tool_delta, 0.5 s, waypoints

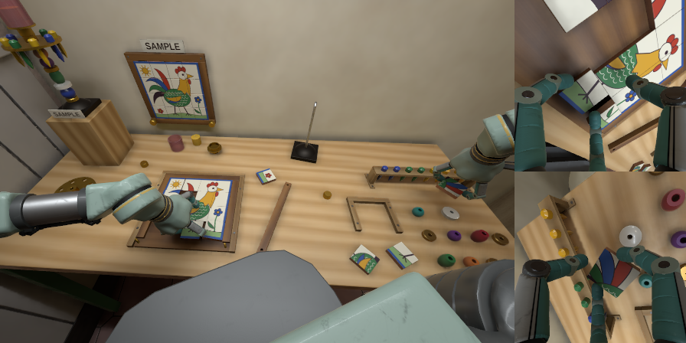R 580 462 388, 34 91 22, -78 40 -49, 49, tips 0 -27 143, 33 13 145, -33 14 146. L -181 530 298, 19 93 32, 3 -33 94, 70, tips 0 46 147, 41 -24 147, -25 -24 144. Base. Head -21 47. Camera 572, 0 73 68, 100 0 0

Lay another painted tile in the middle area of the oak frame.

R409616422498478447486t500500500i486497496m514497496 L499509483499500499524t500500500i498501500m457495500 B500500500 E502500
